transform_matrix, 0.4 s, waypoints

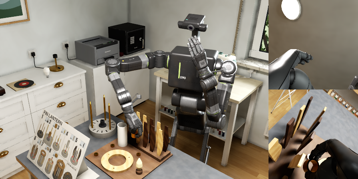R 474 -207 973, -13 -16 -98, 41 89 -20, 30, tips 15 22 124, 24 66 125, 6 69 125, -10 41 57, -22 42 51. L 222 38 1453, -58 -62 53, -65 -4 -76, 96, tips 15 12 123, 21 -106 124, 4 -106 125, -13 -107 122, -28 -104 102. Base. Camera 1668 295 1885, -83 -35 -44, -39 92 0
right matrix: -0.903 0.411 -0.129 0.474 0.428 0.890 -0.158 -0.207 0.050 -0.198 -0.979 0.973; gripper: 0.030; thumb: 0.015 0.022 0.124; index: 0.024 0.066 0.125; middle: 0.006 0.069 0.125; ring: -0.010 0.041 0.057; little: -0.022 0.042 0.051
left matrix: -0.492 -0.645 -0.584 0.222 0.785 -0.040 -0.618 0.038 0.376 -0.763 0.526 1.453; gripper: 0.096; thumb: 0.015 0.012 0.123; index: 0.021 -0.106 0.124; middle: 0.004 -0.106 0.125; ring: -0.013 -0.107 0.122; little: -0.028 -0.104 0.102
base: 0.000 0.000 0.000

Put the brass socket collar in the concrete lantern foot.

right matrix: -0.899 0.418 -0.133 0.473 0.435 0.887 -0.156 -0.209 0.053 -0.198 -0.979 0.982; gripper: 0.016; thumb: 0.016 0.038 0.121; index: 0.022 0.058 0.123; middle: 0.006 0.062 0.122; ring: -0.010 0.042 0.056; little: -0.021 0.041 0.051
left matrix: -0.493 -0.645 -0.584 0.222 0.785 -0.040 -0.618 0.038 0.376 -0.763 0.526 1.453
